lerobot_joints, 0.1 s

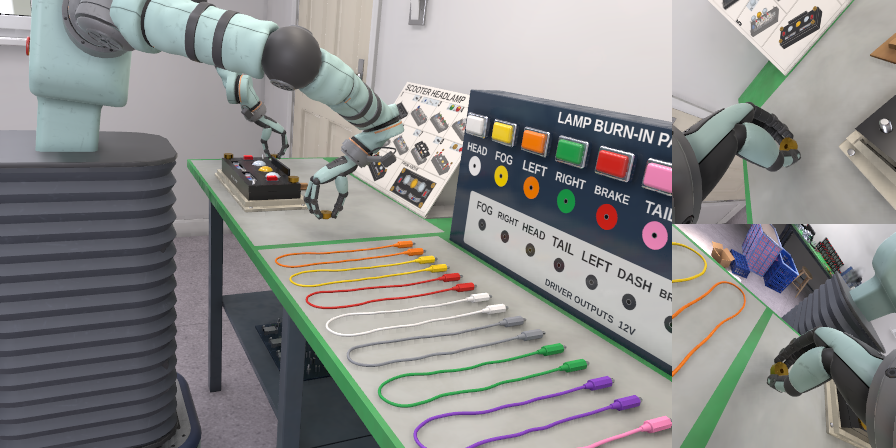R joints 72 57 -84 77 152 -113 -101, 436 -288 47, 0 0 -100, -98 21 0, 16, tips 13 24 104, 18 52 105, 3 54 105. L joints 95 66 -124 113 37 -48 123, 496 257 44, 0 0 -100, -100 0 0, 16, tips 13 -25 104, 18 -53 105, 3 -55 105. Torso joints 245. Base. Camera 14 -1279 381, 39 87 -31, 92 -39 7
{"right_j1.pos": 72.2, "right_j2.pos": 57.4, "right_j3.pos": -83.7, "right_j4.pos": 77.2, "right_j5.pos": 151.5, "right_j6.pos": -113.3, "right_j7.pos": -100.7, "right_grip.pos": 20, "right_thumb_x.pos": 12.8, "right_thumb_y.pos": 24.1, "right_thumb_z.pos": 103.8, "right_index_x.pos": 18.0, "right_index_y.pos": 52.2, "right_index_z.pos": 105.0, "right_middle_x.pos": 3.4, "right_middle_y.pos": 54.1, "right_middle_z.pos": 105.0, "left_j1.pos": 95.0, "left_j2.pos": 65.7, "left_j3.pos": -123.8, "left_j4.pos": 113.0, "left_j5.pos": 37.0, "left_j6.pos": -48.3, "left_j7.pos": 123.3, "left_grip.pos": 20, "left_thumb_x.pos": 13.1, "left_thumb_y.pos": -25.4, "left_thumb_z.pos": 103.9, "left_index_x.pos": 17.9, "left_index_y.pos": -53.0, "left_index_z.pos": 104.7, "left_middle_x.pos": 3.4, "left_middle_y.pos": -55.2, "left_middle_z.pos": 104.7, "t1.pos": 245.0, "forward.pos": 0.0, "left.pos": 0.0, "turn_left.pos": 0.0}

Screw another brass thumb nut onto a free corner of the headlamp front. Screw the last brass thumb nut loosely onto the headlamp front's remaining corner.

{"right_j1.pos": 76.0, "right_j2.pos": 54.9, "right_j3.pos": -86.1, "right_j4.pos": 85.8, "right_j5.pos": 150.3, "right_j6.pos": -114.2, "right_j7.pos": -99.0, "right_grip.pos": 2, "right_thumb_x.pos": 13.7, "right_thumb_y.pos": 34.1, "right_thumb_z.pos": 101.1, "right_index_x.pos": 17.6, "right_index_y.pos": 46.1, "right_index_z.pos": 102.8, "right_middle_x.pos": 4.0, "right_middle_y.pos": 49.2, "right_middle_z.pos": 103.2, "left_j1.pos": 96.4, "left_j2.pos": 65.8, "left_j3.pos": -123.6, "left_j4.pos": 115.1, "left_j5.pos": 39.5, "left_j6.pos": -51.0, "left_j7.pos": 124.4, "left_grip.pos": 2, "left_thumb_x.pos": 14.0, "left_thumb_y.pos": -40.4, "left_thumb_z.pos": 98.8, "left_index_x.pos": 16.9, "left_index_y.pos": -44.0, "left_index_z.pos": 101.7, "left_middle_x.pos": 3.6, "left_middle_y.pos": -49.6, "left_middle_z.pos": 102.9, "t1.pos": 246.3, "forward.pos": 0.0, "left.pos": 0.1, "turn_left.pos": 0.0}
